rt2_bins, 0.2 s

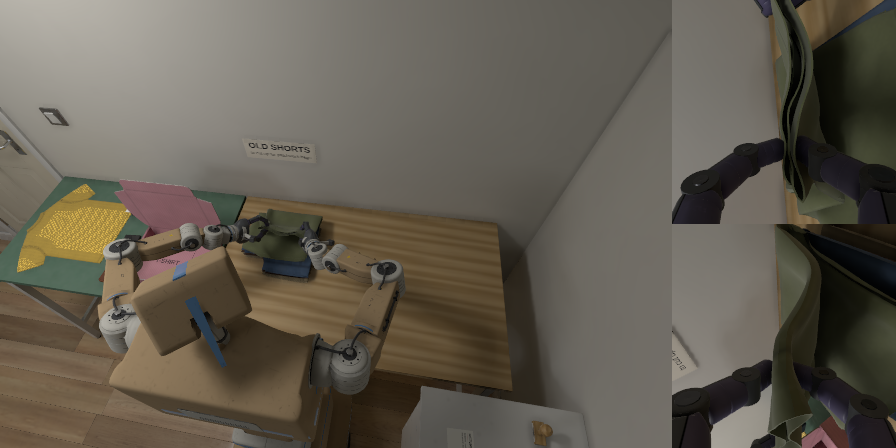R 577 -3 978, 72 49 -49, -59 5 -81, 2, tips 0 -12 144, 0 7 143. L 572 135 993, 68 -51 -53, -59 6 -81, 1, tips 0 13 144, 0 -5 142. Base. Camera -215 -335 2144, 58 14 -80, 18 -98 -5

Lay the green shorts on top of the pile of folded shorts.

0 116 128 115 127 124 129 255 128 128 128 128 128 128 116 128 115 128 124 129 255 128 128 128 128 128 128 128 128 128
